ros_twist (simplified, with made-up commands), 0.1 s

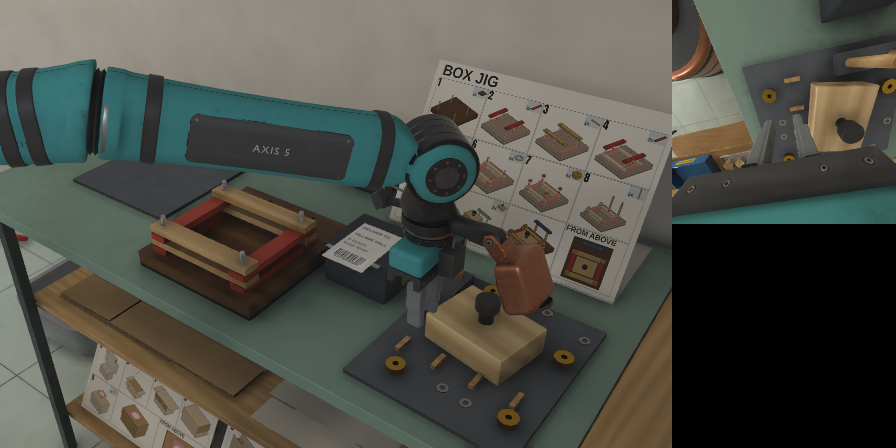R 463 -504 113, 0 1 -100, 99 -16 0, 26. Base. Camera -252 -759 730, 74 40 -54, 47 -88 -1

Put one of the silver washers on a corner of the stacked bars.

twist: {linear: {x: -0.039, y: -0.089, z: -0.152}, angular: {x: 0.00, y: 0.00, z: 0.00}}
gripper: {position: 0.023}
cmd_vel: {linear: {x: 0.000, y: 0.000}, angular: {z: 0.00}}
